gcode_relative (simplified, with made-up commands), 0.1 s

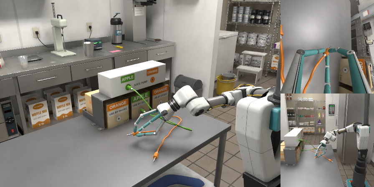R 531 204 58, 34 73 -60, 89 -5 45, 14, tips 0 -14 197, 9 4 197, -13 8 198. Camera -355 718 667, 79 -48 -37, -52 -85 -1

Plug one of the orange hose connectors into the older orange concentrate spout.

G91 G1 X6.4 Y-1.6 Z0.1 A0.4 B0.0 C-4.1 S0.5
